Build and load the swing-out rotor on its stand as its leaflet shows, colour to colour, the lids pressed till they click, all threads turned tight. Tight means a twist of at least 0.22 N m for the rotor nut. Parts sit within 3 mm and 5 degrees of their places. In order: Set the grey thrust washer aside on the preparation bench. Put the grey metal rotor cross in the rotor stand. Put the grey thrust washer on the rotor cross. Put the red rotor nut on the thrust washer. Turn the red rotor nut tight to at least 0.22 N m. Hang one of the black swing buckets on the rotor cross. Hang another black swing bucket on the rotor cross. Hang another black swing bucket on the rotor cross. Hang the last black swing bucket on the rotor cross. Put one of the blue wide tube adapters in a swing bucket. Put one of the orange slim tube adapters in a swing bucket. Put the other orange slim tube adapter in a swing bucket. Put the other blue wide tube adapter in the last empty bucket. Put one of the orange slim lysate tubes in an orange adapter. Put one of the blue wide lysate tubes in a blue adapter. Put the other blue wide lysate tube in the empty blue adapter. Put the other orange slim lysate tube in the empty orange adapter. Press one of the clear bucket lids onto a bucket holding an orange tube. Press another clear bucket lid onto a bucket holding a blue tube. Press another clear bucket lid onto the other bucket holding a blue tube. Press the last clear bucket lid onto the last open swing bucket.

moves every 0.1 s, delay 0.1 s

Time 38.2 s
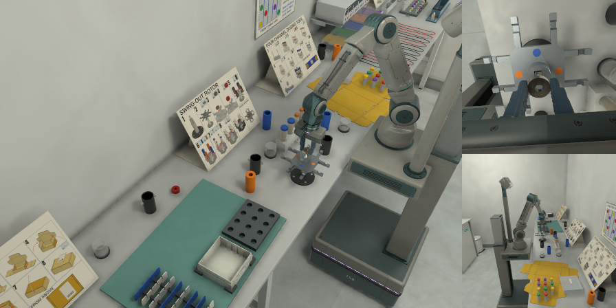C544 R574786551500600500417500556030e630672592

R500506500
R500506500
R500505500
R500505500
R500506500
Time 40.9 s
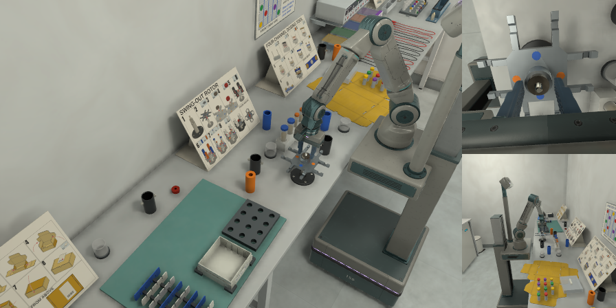C544 R574789551500600500418500557042e626674592

R507477546500516500500
R508483559500523500500
R509486562500527500500
R509487563500530500500
R509488564500533500500
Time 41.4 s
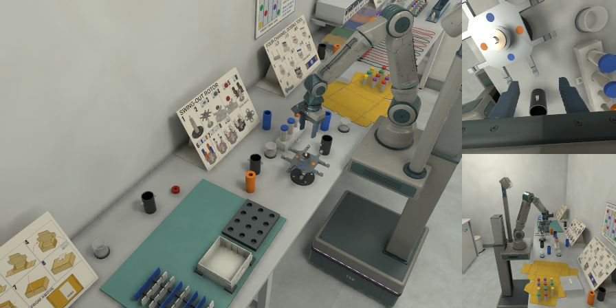C544 R577779576500600500443500582055e643667596

R509488564500535499500
R510489564500536499500
R510489564500536500500
R510489563501536500500
R509489563501534500500
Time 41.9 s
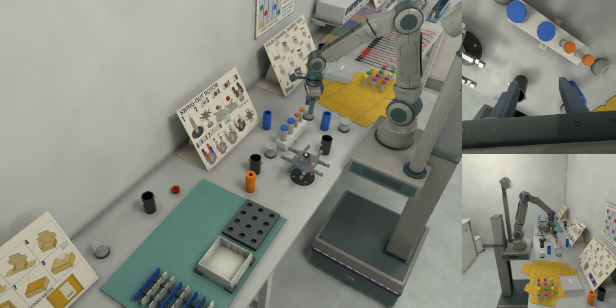C544 R582773609500600499503501600055e653665598

R509490563500531500500
R510492563500528500500
R509495560501524500500
R507500547501517499500
R505504532500510500500
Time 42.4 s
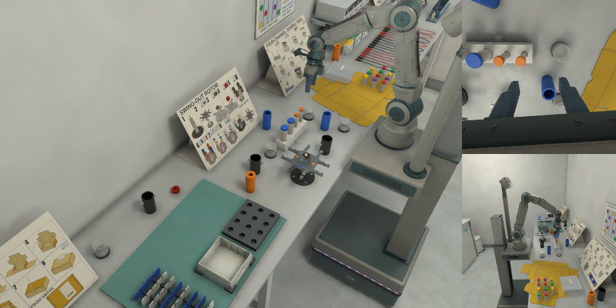C544 R586769640500600500551500586055e653665604

R502504515500504500500
hold
hold
hold
hold
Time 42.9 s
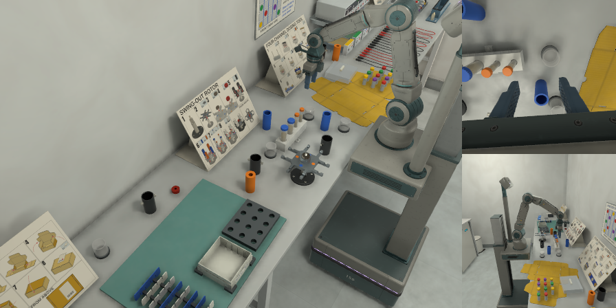C544 R587770646500600500556500583055e651667608

B495500506
B487500516
B476499529
B467499541
B458498551
